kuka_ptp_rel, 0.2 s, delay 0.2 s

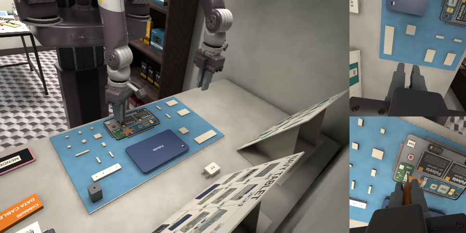R joints -20 36 40 94 1 10 168, 386 -66 94, 0 0 -100, -51 86 0, 16. L joints 0 28 38 71 -1 43 -90, 514 201 216, 0 0 -100, -100 1 0, 14. Torso joints 872. Base. Camera 932 -361 578, -55 58 -60, 64 75 14

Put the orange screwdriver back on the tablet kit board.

R: PTP_REL {A1 0.30, A2 0.04, A3 0.16, A4 -0.50, A5 1.64, A6 0.38, A7 -27.15}
R: GRIP(9.0)
L: PTP_REL {A1 0.00, A2 0.06, A3 -0.02, A4 -0.05, A5 0.00, A6 0.02, A7 0.01}
